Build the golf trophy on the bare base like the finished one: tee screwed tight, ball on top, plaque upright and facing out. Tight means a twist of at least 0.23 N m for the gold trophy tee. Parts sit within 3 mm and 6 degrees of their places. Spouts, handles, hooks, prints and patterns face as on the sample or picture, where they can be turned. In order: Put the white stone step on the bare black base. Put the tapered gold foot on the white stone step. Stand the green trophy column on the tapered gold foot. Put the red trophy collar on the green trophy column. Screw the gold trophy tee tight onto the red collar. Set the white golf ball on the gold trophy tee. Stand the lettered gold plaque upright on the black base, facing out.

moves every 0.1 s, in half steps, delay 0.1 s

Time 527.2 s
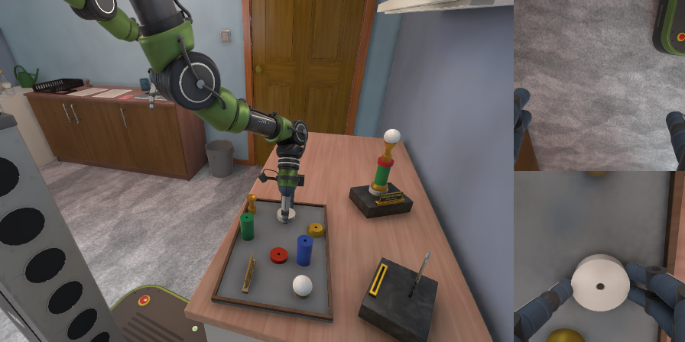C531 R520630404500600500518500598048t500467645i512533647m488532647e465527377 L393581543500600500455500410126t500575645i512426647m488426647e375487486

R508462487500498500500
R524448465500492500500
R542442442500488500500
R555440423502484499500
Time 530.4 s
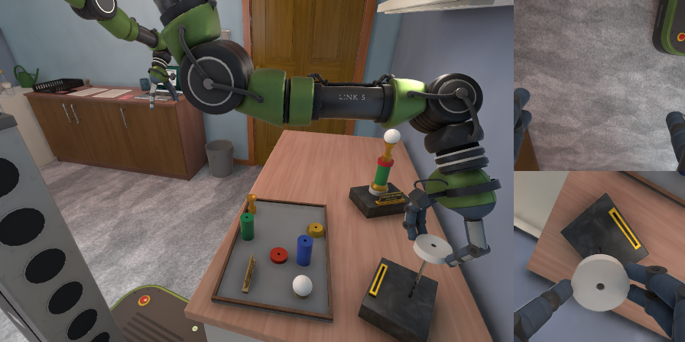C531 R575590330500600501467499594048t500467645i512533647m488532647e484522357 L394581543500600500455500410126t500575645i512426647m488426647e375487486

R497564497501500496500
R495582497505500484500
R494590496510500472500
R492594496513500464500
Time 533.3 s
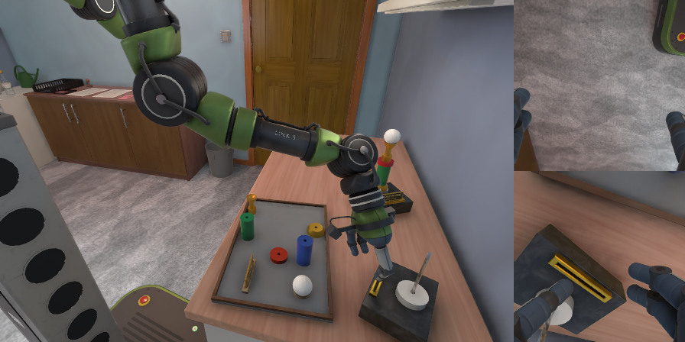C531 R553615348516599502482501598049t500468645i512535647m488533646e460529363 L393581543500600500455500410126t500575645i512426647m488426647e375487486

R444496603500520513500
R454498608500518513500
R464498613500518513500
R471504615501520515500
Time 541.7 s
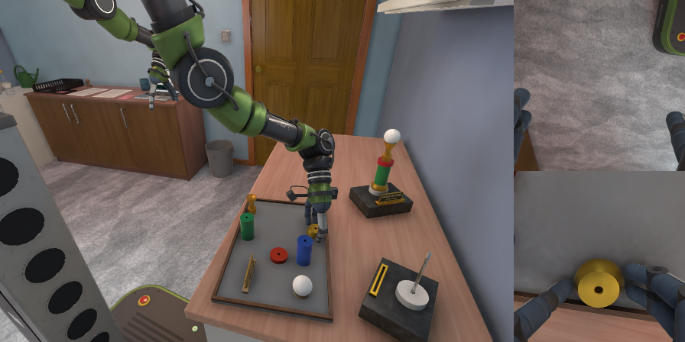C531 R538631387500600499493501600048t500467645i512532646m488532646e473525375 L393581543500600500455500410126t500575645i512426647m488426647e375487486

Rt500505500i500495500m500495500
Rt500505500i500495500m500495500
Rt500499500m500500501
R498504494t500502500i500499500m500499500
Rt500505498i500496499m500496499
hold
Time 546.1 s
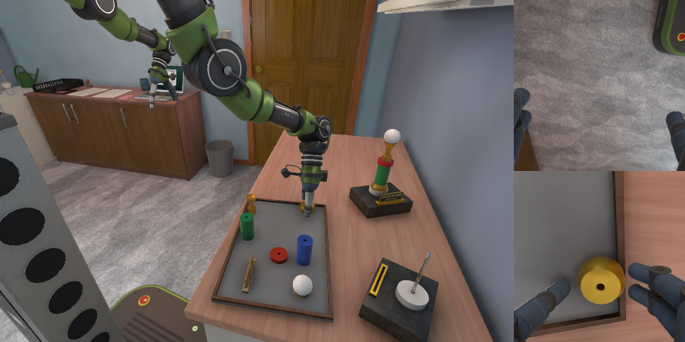C531 R537627412502599513513486598055t500463645i512536647m488535647e477523382 L394581543500600500455500410126t500575645i512426647m488426647e375487486

R499482498493434492500
R497488499494422489500
R497490499496416489500t500501500i500499500m500499500
R497492499498416488500
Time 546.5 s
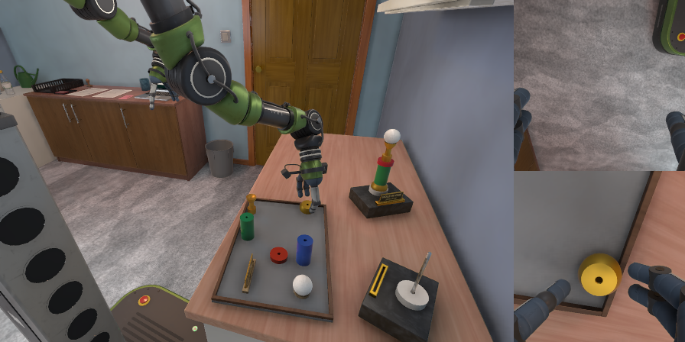C531 R537625412502599511468490594055t500463645i512536647m488535647e468526378 L393581543500600500455500410126t500575645i512426647m488426647e375487486

R499492498497416486500
R499492498499416485500
R499492498502416487500
R499492498504416488500
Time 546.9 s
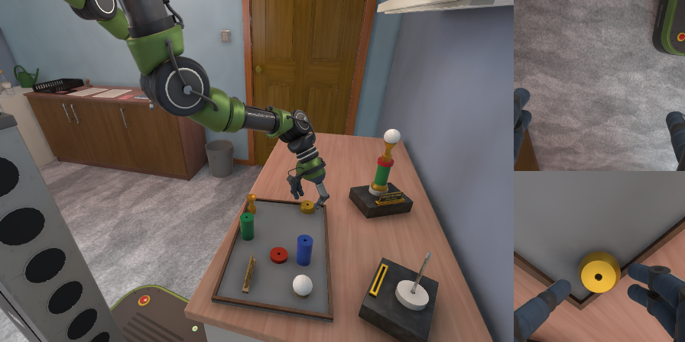C531 R537623412504599512424495565054t500464645i512535647m488535647e459528371 L393581543500600500455500410126t500575645i512426647m488426647e375487486

R499492498504418488500
R499492498505430490500
R501492497505446490500
R501496497504468494500
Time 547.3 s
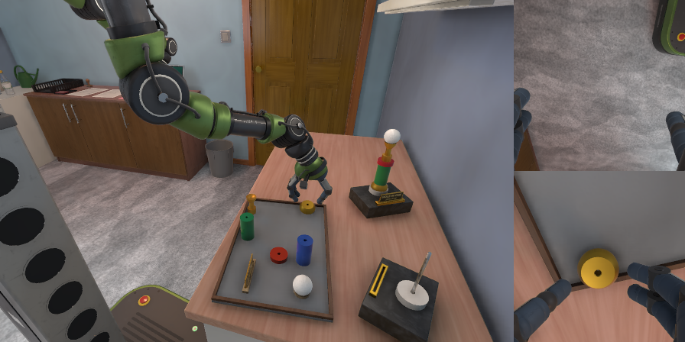C531 R537622412503599516403499525054t500464645i512535647m488535647e452529366 L393581543500600500455500410126t500575645i512426647m488426647e375487486

hold
hold
hold
hold
R496520495502498499500
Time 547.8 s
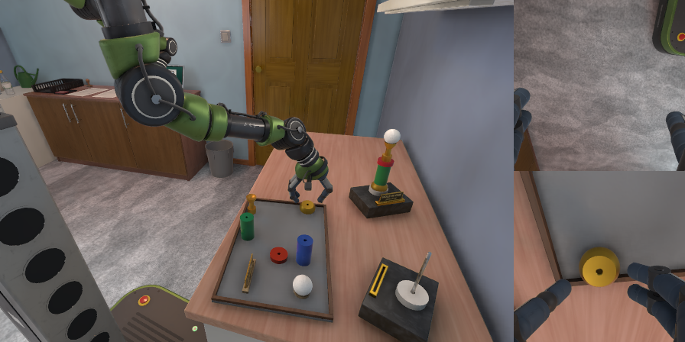C531 R537622412503598517402500519054t500464645i512535647m488535647e451529365 L393581543500600500455500410126t500575645i512426647m488426647e375487486

R496540493504498499500
R498546494
R499534498
R500518500
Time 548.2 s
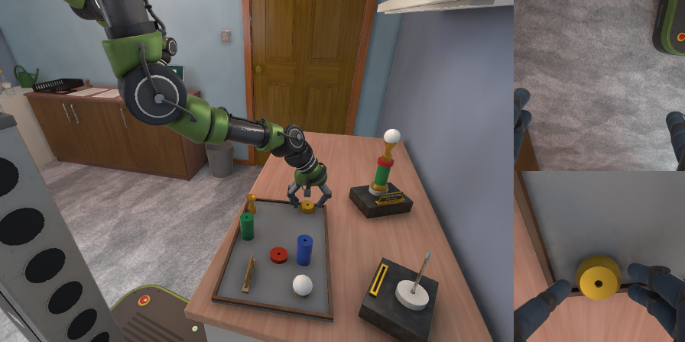C531 R537629411503598519402500518054t500464645i512535647m488535647e454529367 L393581543500600500455500410126t500575645i512426647m488426647e375487486

hold
hold
Rt500504500i500496500m500496500
Rt500505500i500495500m500495500
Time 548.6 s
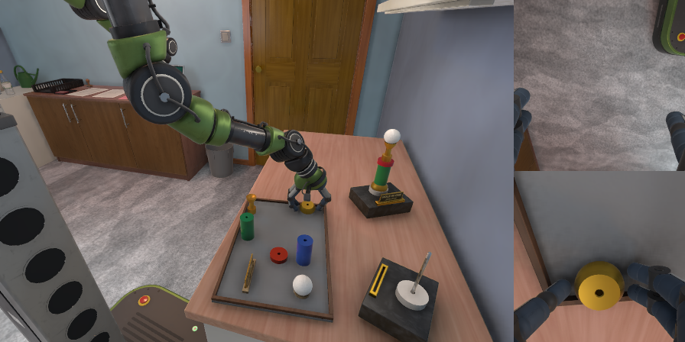C531 R537630411504598519402500518053t500465645i512535647m488534647e454529367 L393581543500600500455500410126t500575645i512426647m488426647e375487486

Rt500505500m500495500
Rt500505500i500495500m500495500
Rt500500501i500495500m500499500
R499500498t500499500i500495500
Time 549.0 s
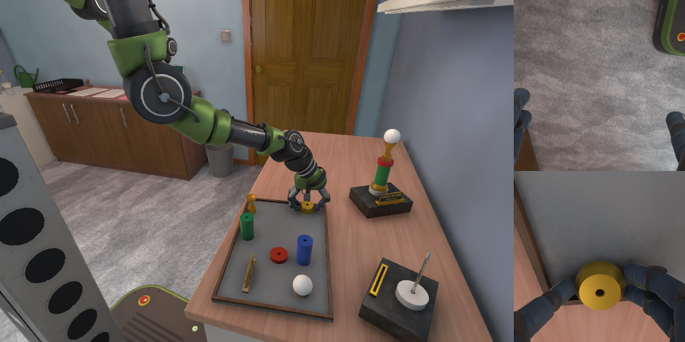C531 R537630412503598519402500519045t500469646i512531647m488531647e454529367 L393581543500600500455500410126t500575645i512426647m488426647e375487486

Ri500495500
Ri500495500
Ri500495500
Ri500494500
hold
Ri500494500
hold
Ri500493499
hold
Ri500498499
Rt500505499i500496499m500497499
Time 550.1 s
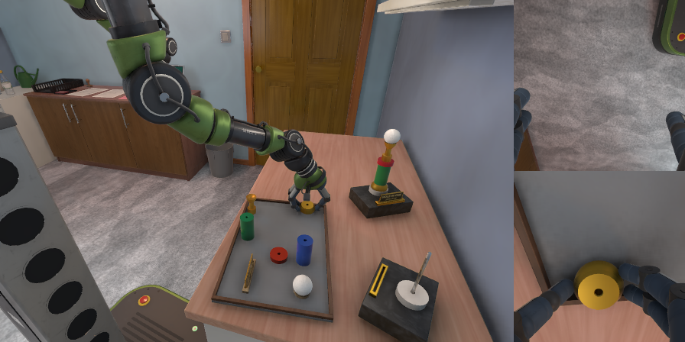C531 R537630412503598519402500519043t500468645i512527647m488530646e454529367 L393581543500600500455500410126t500575645i512426647m488426647e375487486

Rt500508498i500493498m500494499
Rt500509498i500491498m500493499
hold
Rm500493499
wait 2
R502482493500502500500
R507462483498504501500
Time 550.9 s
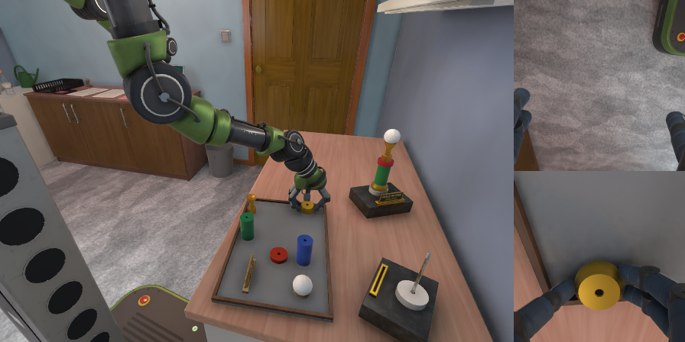C531 R537629411503598519402500519041t500469645i512526647m488529647e454529367 L393581543500600500455500410126t500575645i512426647m488426647e375487486

R521444455497510499500
R534436425496516499500
R542434404494522502500
R546434396494522502500
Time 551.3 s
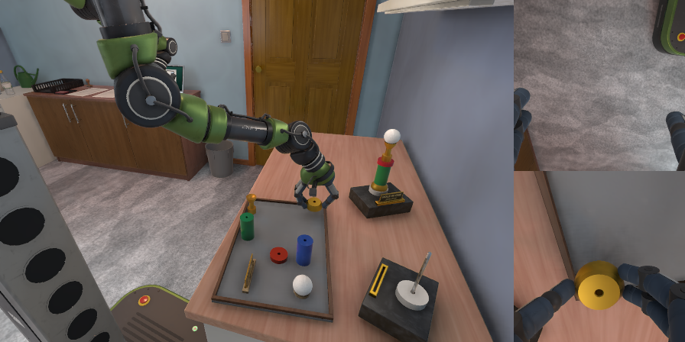C531 R542619400505599516404500527041t500469645i512526647m488529647e450530364 L393581543500600500455500410126t500575645i512426647m488426647e375487486

R547438394492522503500
R547440394492522503500
R549438395492524503500
R549438393493524504500
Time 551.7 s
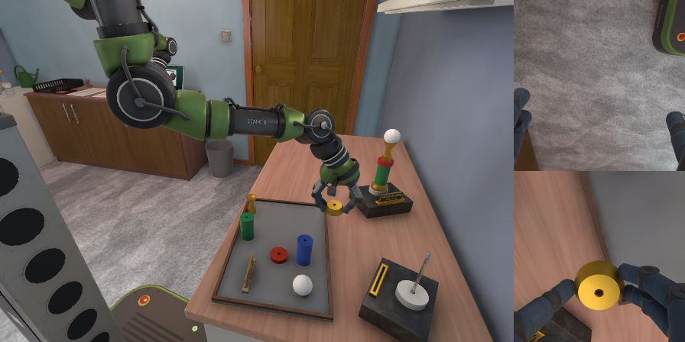C531 R551608381505599512409500541041t500469645i512526647m488529647e450530363 L393581543500600500455500410126t500575645i512426647m488426647e375487486

R549438393493522504500
R549438393495522504500
R547438394494522502500
R549438393492524503500
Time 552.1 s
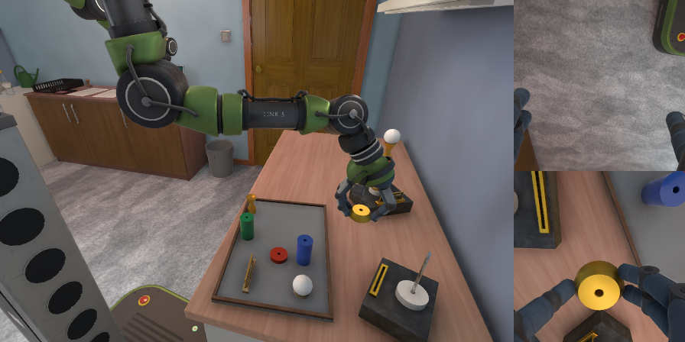C531 R560597362504600508415499553041t500469645i512526647m488529647e457529363 L393581543500600500455500410126t500575645i512426647m488426647e375487486

R547438394493524504500
R549440393493522504500
R548446391495522504500
R547458394495522504500
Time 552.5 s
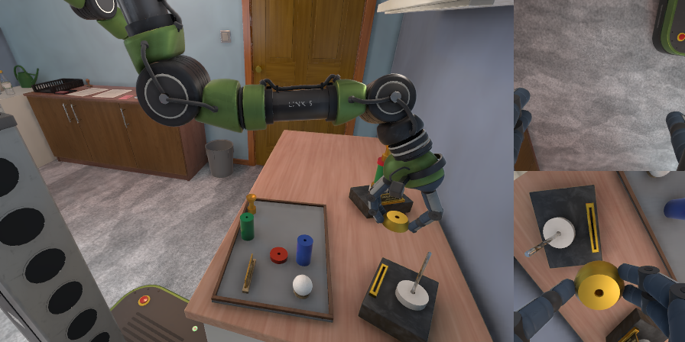C531 R569587342502600504424499565041t500469645i512526647m488529647e468527360 L393581543500600500455500410126t500575645i512426647m488426647e375487486

R537488414495520504500
R525518441495514504500
R511524471497508503500
R503512489
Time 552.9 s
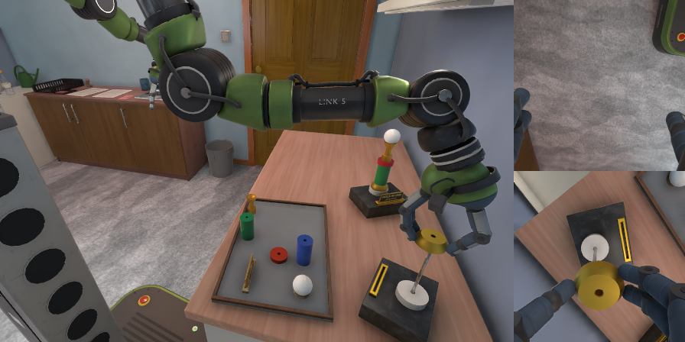C531 R574587330500600502431498572041t500469645i512526647m488529647e477524357 L394581543500600500455500410126t500575645i512426647m488426647e375487486

hold
hold
hold
hold
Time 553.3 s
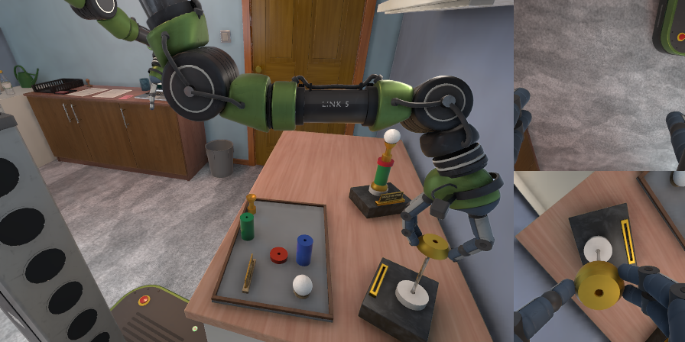C531 R574588330500600502431499572041t500469645i512526647m488529647e477524357 L393581543500600500455500410126t500575645i512426647m488426647e375487486

R497508499501500497500
R497516499
R497524499
R498528501499500498500
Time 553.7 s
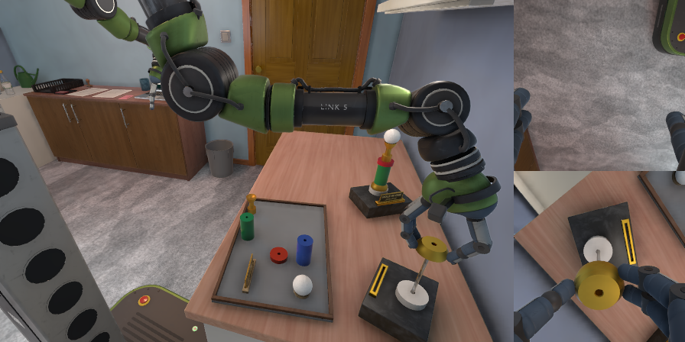C531 R574590330501600502431499572041t500469645i512526647m488529647e477524357 L394581543500600500455500410126t500575645i512426647m488426647e375487486

R498550501
R498572501
R497590499
R497594499501500497500
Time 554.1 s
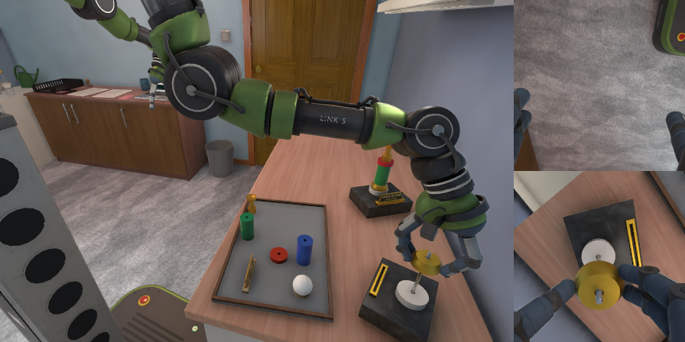C531 R574602330501600502431499572041t500469645i512526647m488529647e479524356 L393581543500600500455500410126t500575645i512426647m488426647e375487486

R497580497508500491500
R497560497515500482500
R494538496520500479500
R494526496520500479500
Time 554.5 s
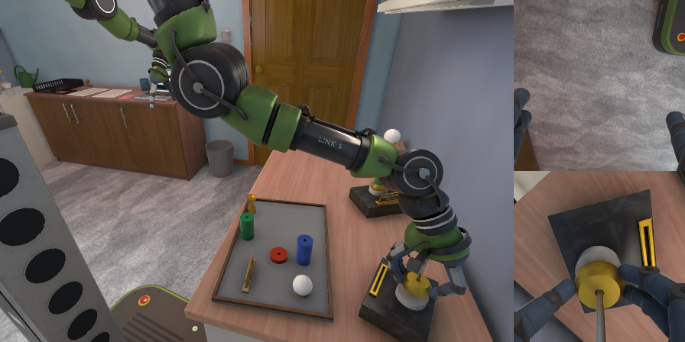C531 R574615330509599509431499572041t500469645i512526647m488529647e480523355 L394581543500600500455500410126t500575645i512426647m488426647e375487486

R497518497517500482500
R497516497514500485500t500506499i500494499m500495498
Rt500502500i500498500m500498500
R497504499t500499500i500501500m500502500
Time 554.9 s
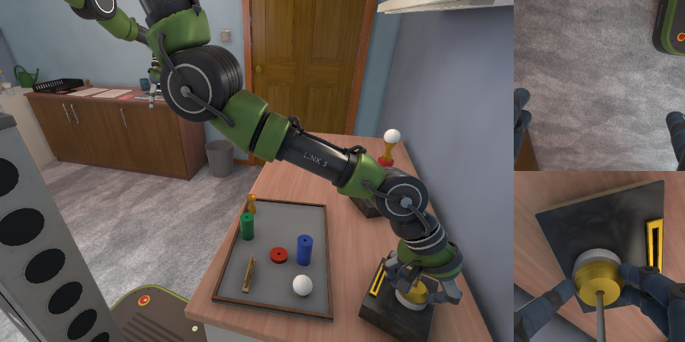C531 R574618330518597518431499572041t500469645i512526647m488528646e478524353 L393581543500600500455500410126t500575645i512426647m488426647e375487486

Rt500498500i500502500m500504501
Rt500496500i500503500m500505500
Rt500496500i500504500m500505500
Rt500495500i500509500m500505500
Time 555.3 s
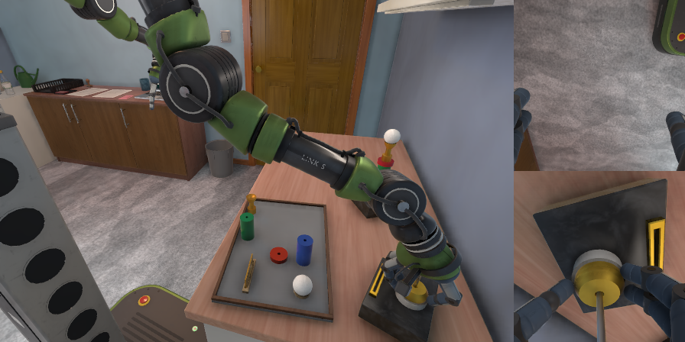C531 R574618330518597518431499572049t500465645i512530647m488533647e478524353 L394581543500600500455500410126t500575645i512426647m488426647e375487486

Rt500498500i500509499
Ri500505499
Ri500501500
hold
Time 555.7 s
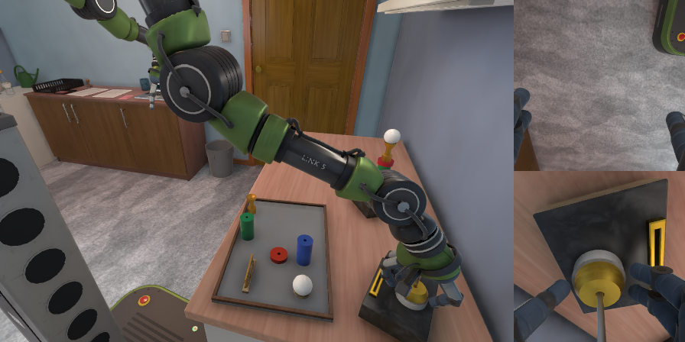C531 R574618330518597518431499572056t500463645i512536647m488536647e478524353 L394581543500600500455500410126t500575645i512426647m488426647e375487486

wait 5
R492472501500504500500
R482448504498510501500t500504501i500496500m500496500
R451438516497516503500t500503500i500498500m500498500
R415446528496524506500i500497500m500497500
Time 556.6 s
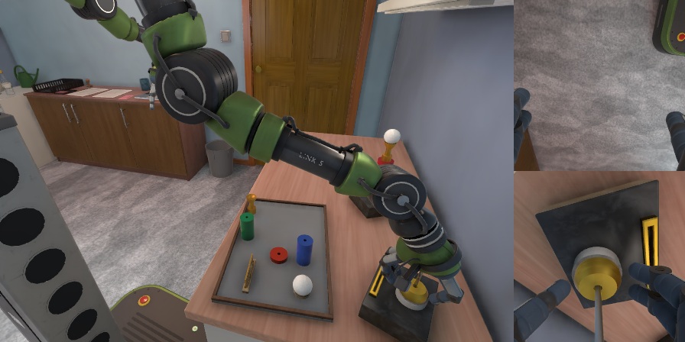C531 R572613330519597517434500575053t500465645i512535647m488534647e471526356 L394581543500600500455500410126t500575645i512426647m488426647e375487486

R388464537496528506500t500503500i500498500m500498500
R377480541496530506500t500506499i500495499m500495499
R373494544494530508500t500502500i500498500m500498500
R374500546495530510500t500499500m500501500
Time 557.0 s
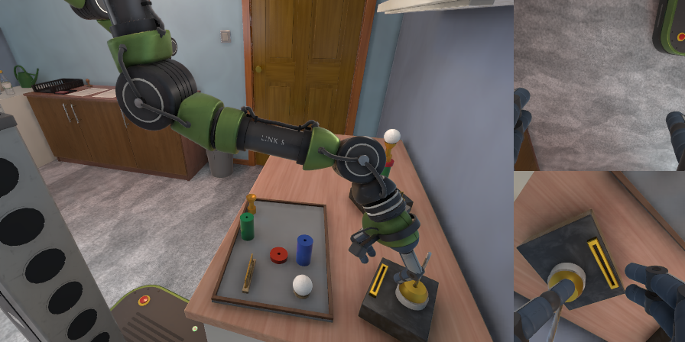C531 R553607337518598511447500585044t500469645i512531646m488531646e450530362 L393581543500600500455500410126t500575645i512426647m488426647e375487486

R377502549497530509500i500501500m500502500
R381502554497530509500i500501500m500501500
R385502561497530509500
R390500568497530509500
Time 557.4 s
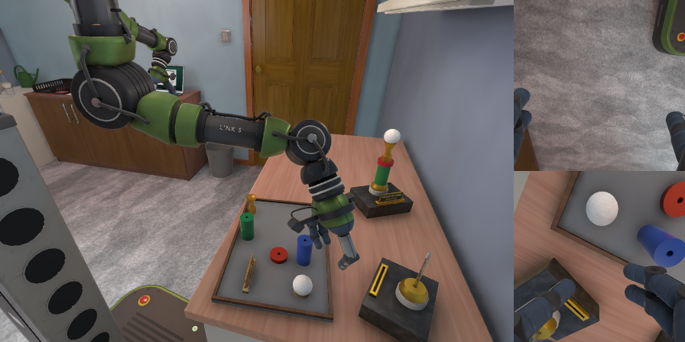C531 R531607347514599505464500593047t500468645i512532646m488532646e432529363 L393581543500600500455500410126t500575645i512426647m488426647e375487486

R395500577499530509500
R401502583499530511500
R405502588499530511500
R409502593499530511500
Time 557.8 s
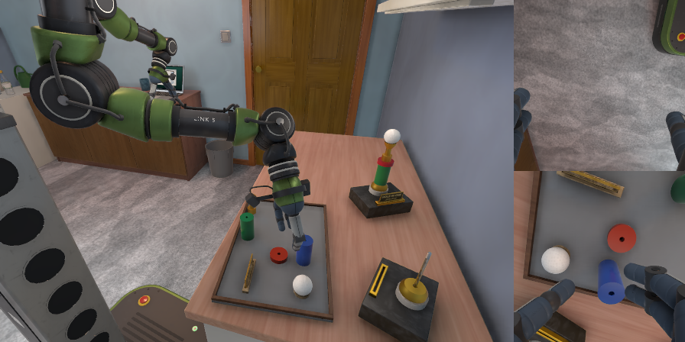C531 R512607361509600501483500599047t500468645i512532646m488532646e424527356 L393581543500600500455500410126t500575645i512426647m488426647e375487486

R409502595502530512500
R413502594502528512500
R425502580501524510500
R441502564503520509500
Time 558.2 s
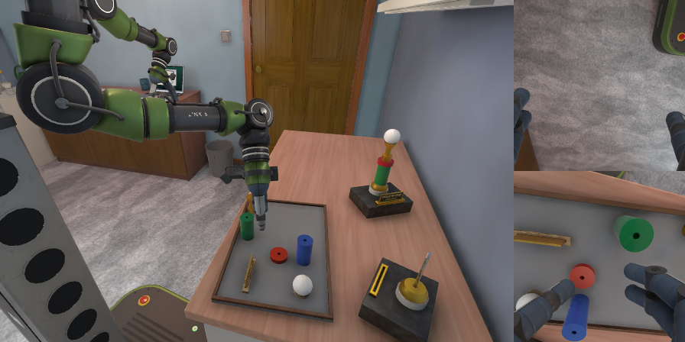C531 R496607378504600499501501600047t500468645i512532646m488532646e427526348 L393581543500600500455500410126t500575645i512426647m488426647e375487486

R465502539
hold
hold
R500500500501500502500
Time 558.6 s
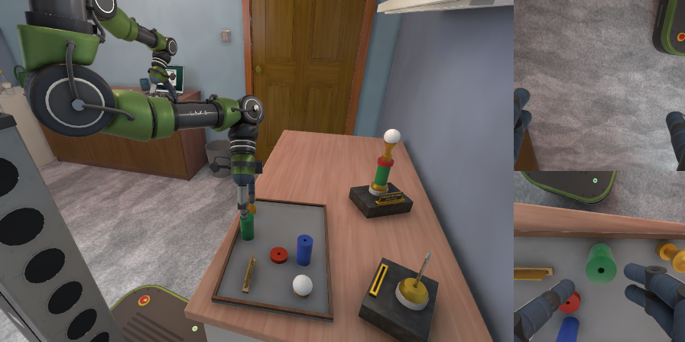C531 R490608384501600500508500600047t500468645i512532646m488532646e429527347 L393581543500600500455500410126t500575645i512426647m488426647e375487486

hold
hold
hold
hold
hold
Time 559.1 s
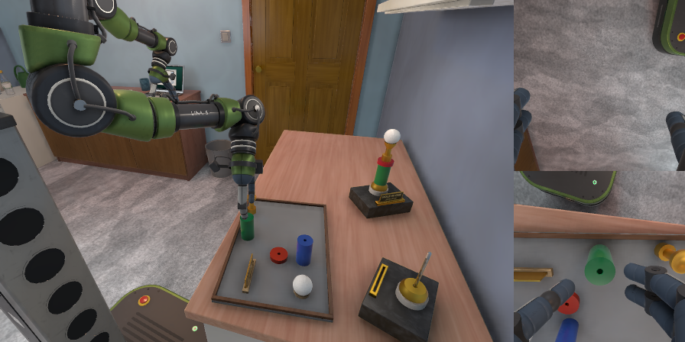C531 R490608384500600500508500600047t500468645i512532646m488532646e429527347 L393581543500600500455500410126t500575645i512426647m488426647e375487486

hold
R502500499
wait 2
R499500498
hold
R499510496
R497530497
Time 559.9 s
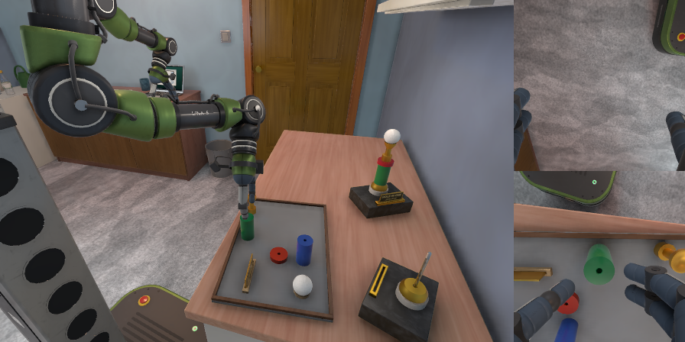C531 R491608384500600500508500600047t500468645i512532646m488532646e430527348 L393581543500600500455500410126t500575645i512426647m488426647e375487486

R497552497
R499568498
R499564498
R499548498
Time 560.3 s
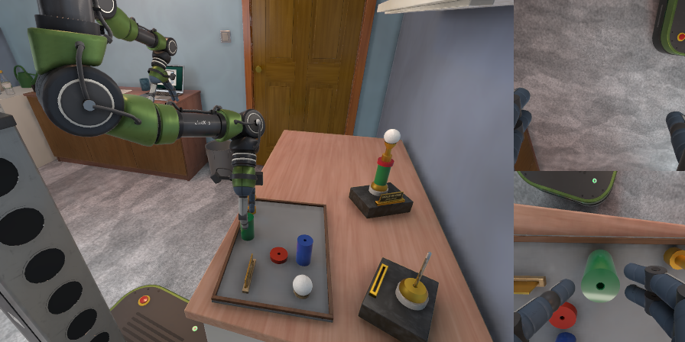C531 R491619384500600500508500600047t500468645i512532646m488532646e432528350 L393581543500600500455500410126t500575645i512426647m488426647e375487486

R499526498
hold
hold
hold
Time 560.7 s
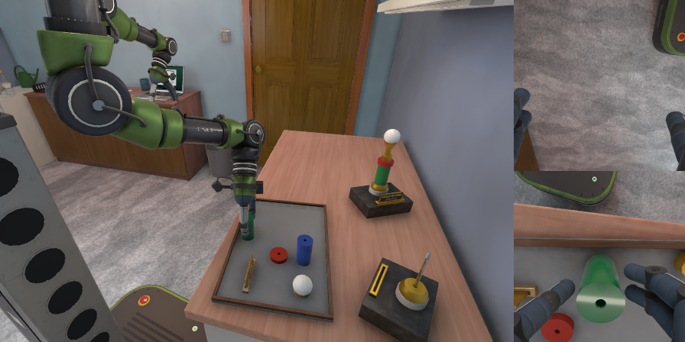C531 R490622384500600500508500600047t500468645i512532646m488532646e433528351 L393581543500600500455500410126t500575645i512426647m488426647e375487486

Rt500504500i500495500m500495500
hold
R499500498t500504500i500495500
Rt500504500i500495500m500495500
Rt500504500i500495500
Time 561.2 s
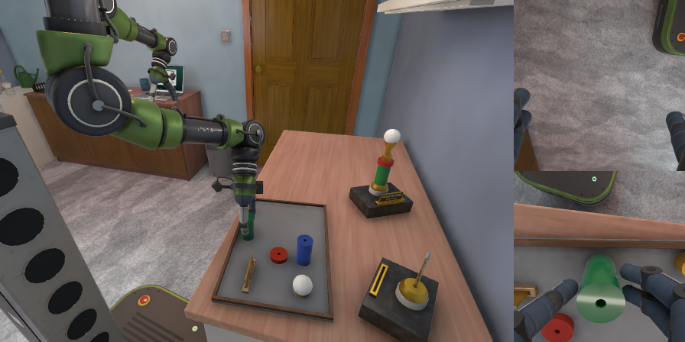C531 R491622384500600500508500600039t500471645i512527646m488527646e433528351 L393581543500600500455500410126t500575645i512426647m488426647e375487486

Rt500504500i500495500m500496500
Rt500504500i500495500m500496500
Rt500499500i500501500m500496500
Rt500502500i500498500m500499500
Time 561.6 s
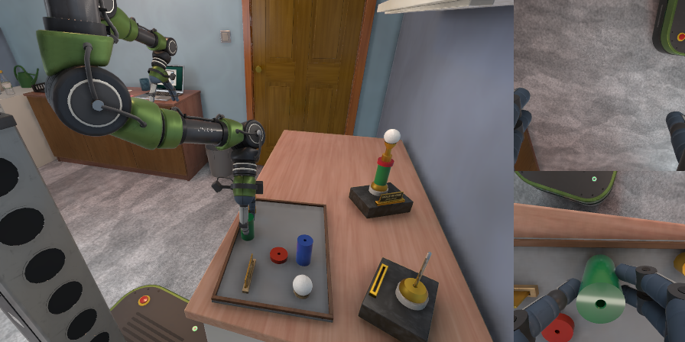C531 R490622384500600500508500600032t500475645i512523647m488524647e433528351 L393581543500600500455500410126t500575645i512426647m488426647e375487486

Rt500506499i500495499m500497499
Rt500510497i500492498m500494498
Rt500508497i500495498m500495498
Rt500508498i500494499m500494499
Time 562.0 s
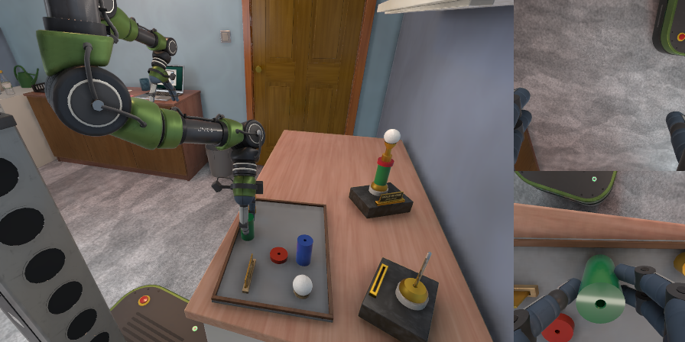C531 R490622384500600500508500600030t500476645i512523647m488523646e433528351 L393581543500600500455500410126t500575645i512426647m488426647e375487486

Ri500493498
hold
Rm500494498
hold
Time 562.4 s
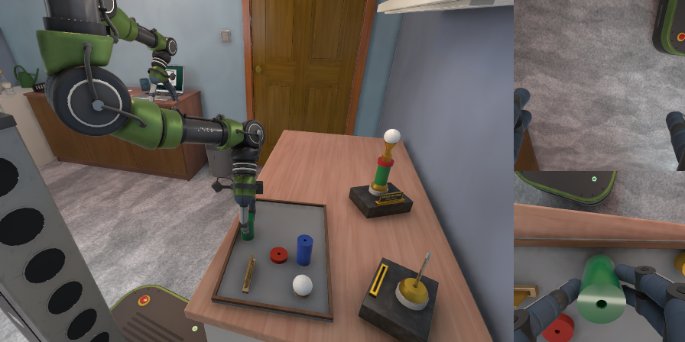C531 R490622384500600500508500600030t500476645i512522647m488523647e433528351 L393581543500600500455500410126t500575645i512426647m488426647e375487486

hold
R499480498
R499456498
R499424498500496500500
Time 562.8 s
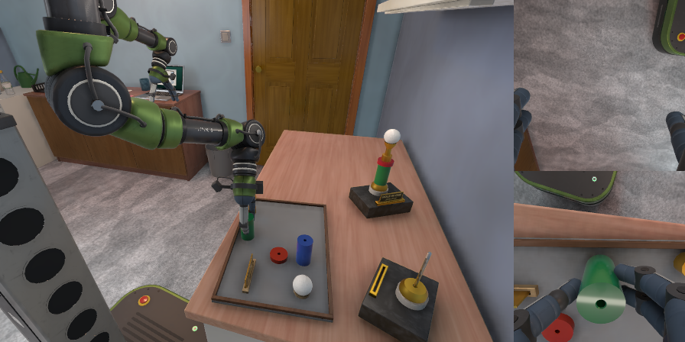C531 R491621384500600500508500600030t500476645i512522647m488523646e432528350 L393581543500600500455500410126t500575645i512426647m488426647e375487486

R499402498500494500500
R505388496500492500500m500493498
R515386493502490499500t500510497i500492498
R541396484500490500500t500511497i500491498m500492498
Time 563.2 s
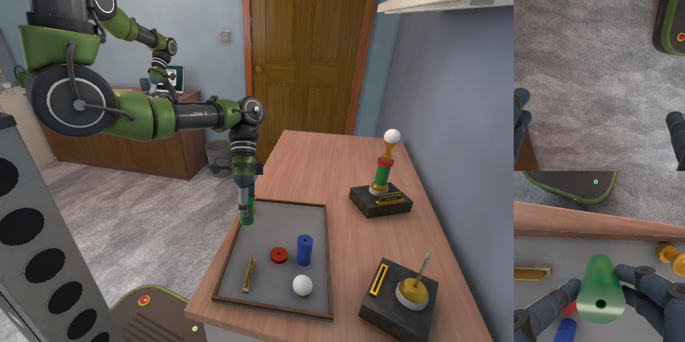C531 R491603384500600500504500600030t500476645i512522647m488523646e428526346 L393581543500600500455500410126t500575645i512426647m488426647e375487486

R568408475500490500500
R587422469500492500500
R596434466500492500500m500491498
R603454462500492500500
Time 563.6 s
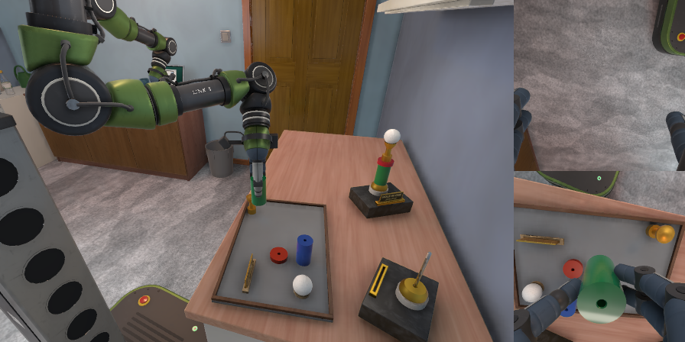C531 R503587380500600501498499600029t500476645i512522647m488523646e430528353 L393581543500600500455500410126t500575645i512426647m488426647e375487486

R609474460499492498500
R612486457499492498500
R613488452499492498500
R611488446499492498500
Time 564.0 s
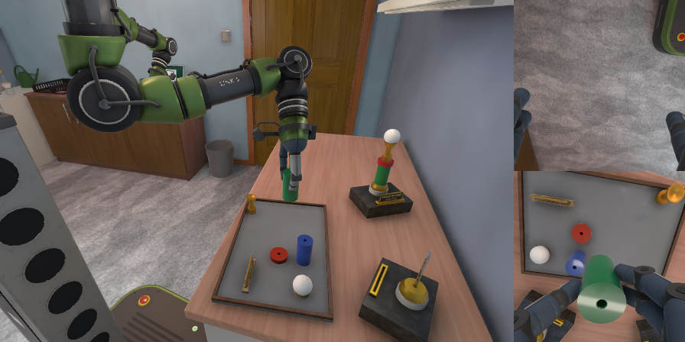C531 R523582373500600502493498600029t500476645i512522647m488523647e442530361 L393581543500600500455500410126t500575645i512426647m488426647e375487486

R606488439499492498500
R603490434499492498500
R598490427499490498500
R592488423499490498500
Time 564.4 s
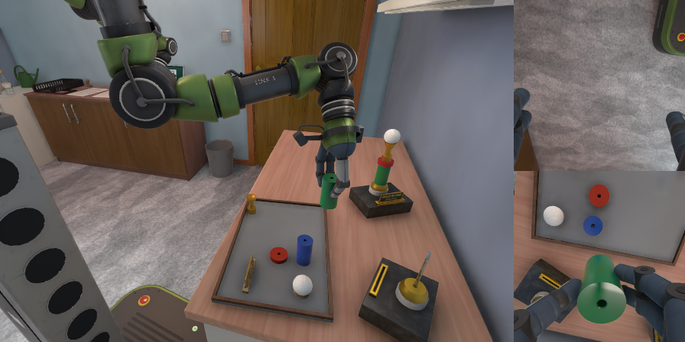C531 R542580362500600502488498599029t500476645i512522647m488523647e457529364 L393581543500600500455500410126t500575645i512426647m488426647e375487486

R588488416499492498500
R585488413499492498500
R582488412499492498500
R582490410499492498500
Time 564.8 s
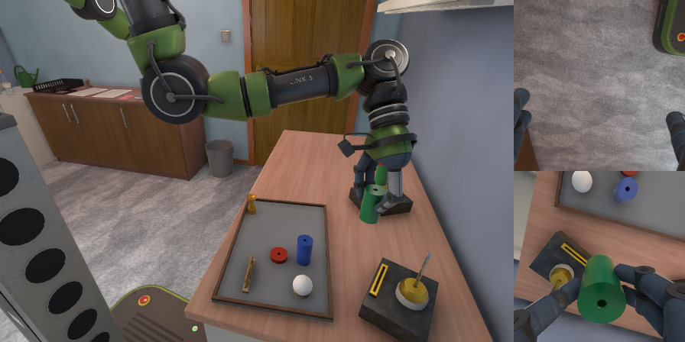C531 R559579347500600502482498598029t500476645i512522647m488523647e471526362 L393581543500600500455500410126t500575645i512426647m488426647e375487486

R579494413499492498500
R567500427499492498500
R548506446
R525506468
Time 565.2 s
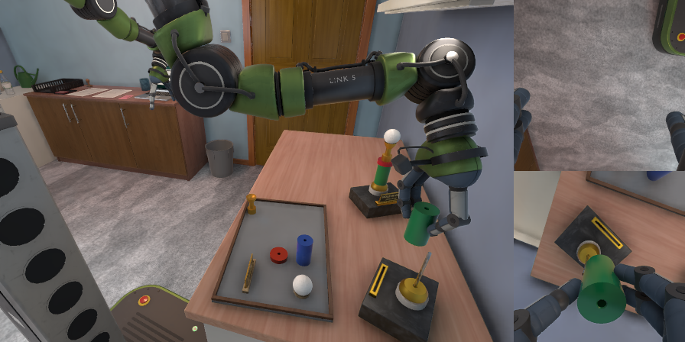C531 R572578332500600502478498597029t500476645i512522647m488523647e483522358 L394581543500600500455500410126t500575645i512426647m488426647e375487486

hold
hold
hold
hold
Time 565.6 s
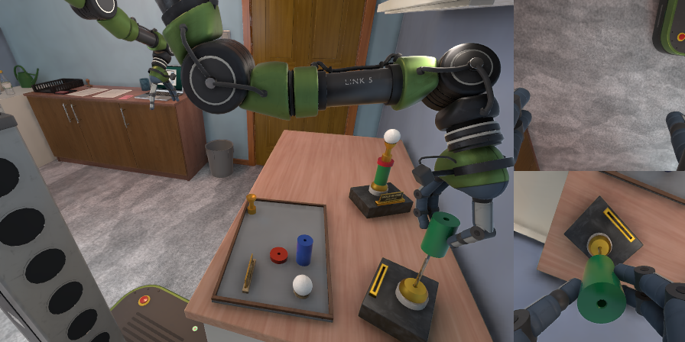C531 R575579330501600502477498597029t500476645i512522647m488523647e484522357 L394581543500600500455500410126t500575645i512426647m488426647e375487486

hold
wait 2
R496498499
hold
hold
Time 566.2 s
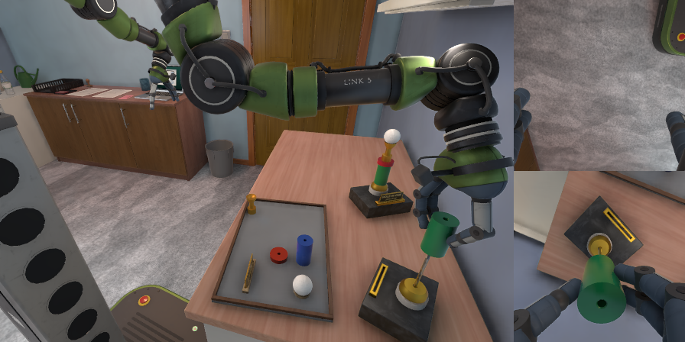C531 R574579330501600502477499597029t500476645i512522647m488523647e484522357 L394581543500600500455500410126t500575645i512426647m488426647e375487486

hold
R498506501501500502500
R498514501
R498520501501500502500
R498526501
